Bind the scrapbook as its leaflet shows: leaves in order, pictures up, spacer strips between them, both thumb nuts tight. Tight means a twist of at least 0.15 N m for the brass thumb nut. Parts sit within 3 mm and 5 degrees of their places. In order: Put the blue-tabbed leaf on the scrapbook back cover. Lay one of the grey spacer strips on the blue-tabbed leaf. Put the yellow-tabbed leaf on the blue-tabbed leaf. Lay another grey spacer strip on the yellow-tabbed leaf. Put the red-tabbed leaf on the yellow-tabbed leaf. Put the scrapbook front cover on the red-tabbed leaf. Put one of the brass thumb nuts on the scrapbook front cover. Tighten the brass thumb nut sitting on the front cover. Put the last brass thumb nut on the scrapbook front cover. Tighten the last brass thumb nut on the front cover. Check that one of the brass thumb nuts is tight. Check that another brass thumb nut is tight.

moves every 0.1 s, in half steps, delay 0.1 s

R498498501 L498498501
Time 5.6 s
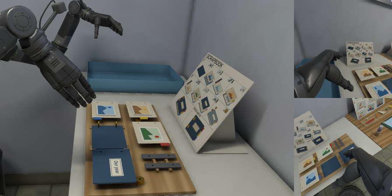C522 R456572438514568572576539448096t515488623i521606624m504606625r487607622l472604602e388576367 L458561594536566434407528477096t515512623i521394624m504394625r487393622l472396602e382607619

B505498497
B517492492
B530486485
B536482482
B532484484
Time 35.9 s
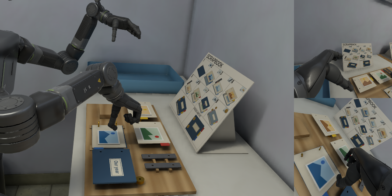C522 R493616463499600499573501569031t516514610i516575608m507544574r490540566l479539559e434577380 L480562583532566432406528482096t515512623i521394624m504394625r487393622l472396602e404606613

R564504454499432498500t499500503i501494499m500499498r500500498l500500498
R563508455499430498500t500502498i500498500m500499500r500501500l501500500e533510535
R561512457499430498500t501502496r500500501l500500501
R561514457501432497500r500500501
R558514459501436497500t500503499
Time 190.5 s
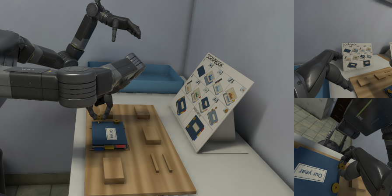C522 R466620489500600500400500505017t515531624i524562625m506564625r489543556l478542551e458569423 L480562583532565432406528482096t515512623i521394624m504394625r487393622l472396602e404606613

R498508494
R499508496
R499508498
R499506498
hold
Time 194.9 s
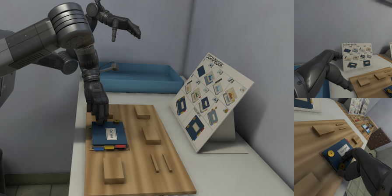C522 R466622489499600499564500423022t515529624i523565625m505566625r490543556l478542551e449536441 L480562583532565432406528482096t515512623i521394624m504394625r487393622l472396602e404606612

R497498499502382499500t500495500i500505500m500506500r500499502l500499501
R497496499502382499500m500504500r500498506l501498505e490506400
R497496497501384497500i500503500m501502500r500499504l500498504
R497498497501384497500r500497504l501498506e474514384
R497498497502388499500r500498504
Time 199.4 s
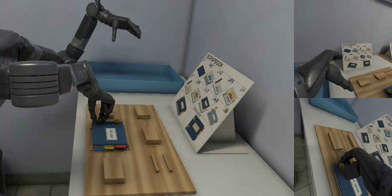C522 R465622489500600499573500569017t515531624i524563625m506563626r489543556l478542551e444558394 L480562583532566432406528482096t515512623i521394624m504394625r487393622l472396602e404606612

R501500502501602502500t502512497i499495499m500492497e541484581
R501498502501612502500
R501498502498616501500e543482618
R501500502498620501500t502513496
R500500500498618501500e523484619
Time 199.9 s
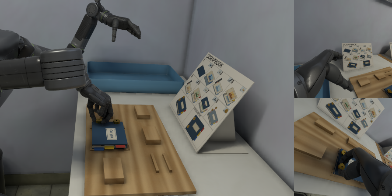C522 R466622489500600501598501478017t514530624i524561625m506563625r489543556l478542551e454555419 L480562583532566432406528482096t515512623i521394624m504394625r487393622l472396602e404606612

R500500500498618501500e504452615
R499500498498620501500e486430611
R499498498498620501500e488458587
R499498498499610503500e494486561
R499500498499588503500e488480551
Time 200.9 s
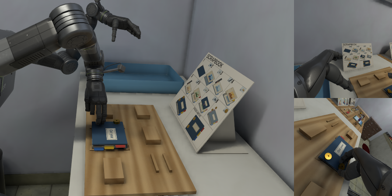C522 R466622489500600500542500409020t514529624i524563625m506565626r489543556l478542551e449535446 L480562583532565432406528482096t515512623i521394624m504394625r487393622l472396602e404606612

R496500501500384500500t500498500i500503500m500502500e515522421
R497496499502382499500t500494500i500506500m500506500r500499502l500499502
R497496499502384499500t501495500i500506500r500499503l500499503
R497496497502384499500t501497500r500500505l501498506e482502394
R497498497502384499500m500501500r500500505l501499504
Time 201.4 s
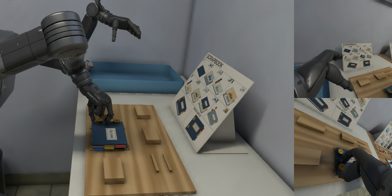C522 R465623489499600499600501490032t514523624i524570625m506571626r490542559l478540554e448538422 L480562583532565432406528482096t515512623i521394624m504394625r487393622l472396602e404606613

R497496497501388497500r500499503l500500503
R499498496501396497500r500500502l500500502e469522400
R499498496502404499500r500500502
R501498497502418499500
R501498497500432500500r500500502l501500501
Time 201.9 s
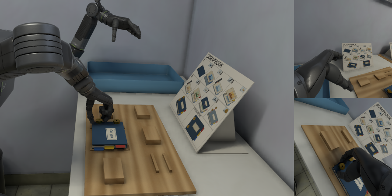C522 R465623489500600499569501572033t515523624i524570625m506571626r490541564l478540558e441542399 L480562583532565432406528482096t515512623i521394624m504394625r487393622l472396602e404606612

R501498497500442500500e488492489
R501496497502444499500
R501498497502442499500r500499501l500499501e505540477
R501498497500440500500e518580473
R499500496500438500500e521596476 Le498500501
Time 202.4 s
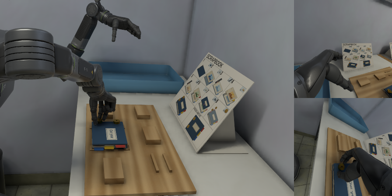C522 R465623489500600499524501597033t515523624i524570625m506571626r490541565l478539559e441549394 L480562583532565432406528482096t515512623i521394624m504394625r487393622l472396602e404606613

R499498496500434500500e524596490
R499498496500420500500r500500501l501500500e527598505
R499498496500406500500
R499498498502394499500
R500500500502384499500
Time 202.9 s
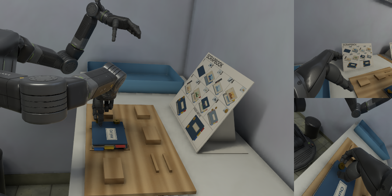C522 R465623488500600499452500588033t515523624i524570625m506571626r490540566l479539560e449569399 L480561583532566432406528482096t515512623i521394624m504394625r487393622l472396602e404606613

R500498500502380499500
R500498500499382498500t500501500m500498500e539506601
R500498500499398498500t500505500i500494500m500494500
R499498498499422498500i500490500
R499498498499454498500t500505500i500496500m500494500
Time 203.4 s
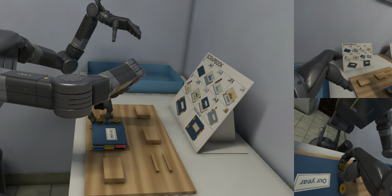C522 R466622489499600501401499514024t515527624i524565625m506566626r490540566l479539560e457573420 L480562583532565432406528482096t515512623i521394624m504394625r487393622l472396602e404606613

R499498496499480498500t500505500i500495500m500495500
Ri499500500
Rt500501500i500499500m500498499
Rt501506498i499498499m500496498r500500499l500500499
R499500498500508500500t501511497i499495499m500494497r500500497l500500497
R499500498500528500500t501512496i499494498m500493497l501500497e495494479
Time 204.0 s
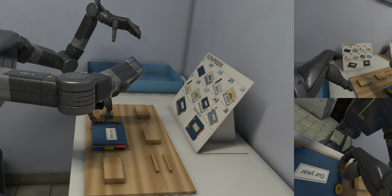C522 R466622488500600500400500506019t515530624i523563625m506563626r490540566l479539559e458573422 L480562583532565432406528482096t515512623i521394624m504394625r487393622l472396602e404606613

R499498498500554500500t501510497r500500497
R497498499499584498500t501507498i500497499m499495498r500500497l501501497
R497498499500606500500t501508498m499494498e472496412
R499498498500618500500t501509498i499496499r500500497l500500498
R499498498500616500500t501511497m500493497r500501497l500500498e456480410
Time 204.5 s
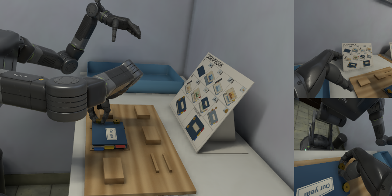C522 R465623488500600499425501566018t515530624i524562625m506563625r490540561l479540555e452571404 L480562583532565432406528482096t515512623i521394624m504394625r487393622l472396602e404606613

R497498499502610499500l500500498
R498498501502600499500i499495498r500501497l500501498e462458446
R500498500502590499500
R500498500500580500500t501509498i500496499m500494498r500501498l500501499e476446481
R500498500500574500500t501510497l500501499
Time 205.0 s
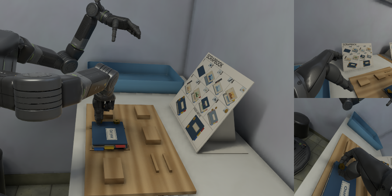C522 R465623489500600499505501600017t515530624i523562625m506563625r490541557l478540552e443561391 L480562583532565432406528482096t515512623i521394624m504394625r487393622l472396602e404606613

R497498499500572500500t500509497i499497499r500501499
R497500499500570500500t500507498m499495498r500501499l500501499e502494506
R500498500500572500500i499498499
R500498500500576500500
R500496500500586500500t502509498
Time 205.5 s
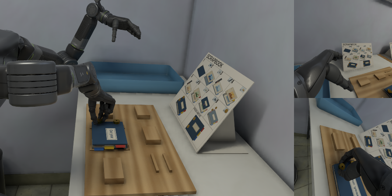C522 R465623489500600499563501578018t514530624i523562625m506563625r490543556l478542551e443557394 L480562583532566432406528482096t515512623i521394624m504394625r487393622l472396602e404606613

R500498500500598500500t501508499
R501498502500608500500t501507498
R501498502500614500500t501509497i500497499e544482614
R500498500500620500500t501510497i500496499m500494498
R500498500500620500500t502512497m500493498e528488617
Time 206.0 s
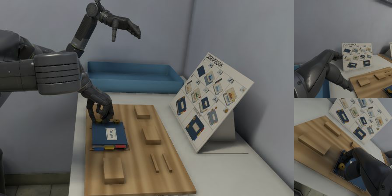C522 R465623489499600500600501498018t514530624i524562624m506563625r490543556l478542551e454555417 L480562583532566432406528482096t515512623i521394624m504394625r487393622l472396602e404606613

R500498500498618501500e511466617
R499498498499616503500e490432611 Le500498500
R499498498499618503500e483438597
R499498498500618500500
R499500498500600500500e494492551
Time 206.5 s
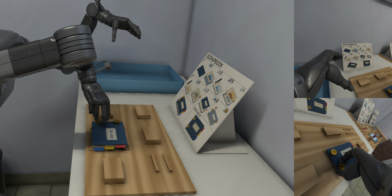C522 R466622489500600500548500412017t514531624i524561625m506564626r490543556l478542551e454545441 L480562583532565432406528482096t515512623i521394624m504394625r487393622l472396602e404606613

R497502497501570502500t502509498m500493498e472450554
R497498499501520502500t501503499i500499500m500498499e464434542
R497496499503472501500t499500500i500501500m500501500
R497498499503426501500t500499500i500501500m500501500
R499498498500398500500t499498500i500501500m500502500e504500452
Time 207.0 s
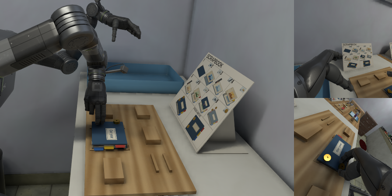C522 R466623489500600500526500403019t515529624i524563625m506564626r490543556l478542551e449535447 L480562583532565432406528482096t515512623i521394624m504394625r487393622l472396602e404606613

R497498499500386500500t499498500i500502500m500503500e515520423
R497498499502384499500t499495500i500505500m500506500r500500501l500500501
R497498499502382499500t500496500i500506500r500498504l500498504
R497496499501384497500r500499504l501497504e486502399
R496496499501384497500t501498500r500498506l500499504
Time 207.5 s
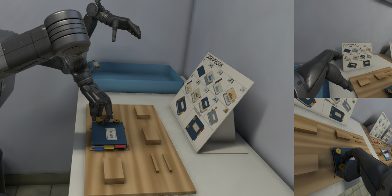C522 R466623489499600500596501472030t514524624i524568625m506571626r490542558l478541553e449538424 L480562583532565432406528482096t515512623i521394624m504394625r487393622l472396602e404606613

R497496497502384499500t501499500l501500502e472516383
R499498496500390500500i499501500r500500504l501500502
R501498496502400499500r500500502l500500502e468518416
R499500496502412499500r500500502l500500502
R501496496502428499500r500500502l500500502
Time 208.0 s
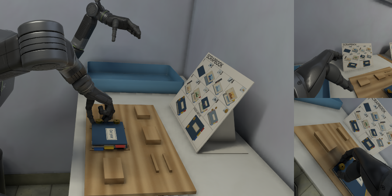C522 R465623489500600499578501563032t515523624i523570625m506571626r490541564l478540557e441542401 L480562583532565432406528482096t515512623i521394624m504394625r487393622l472396602e404606613

R501496497500438500500
R501498497500442500500m500499499l500500501
R501498497502444499500l500500501e502528480
R501498497502442499500e512562473
R499498498500438500500e522592471
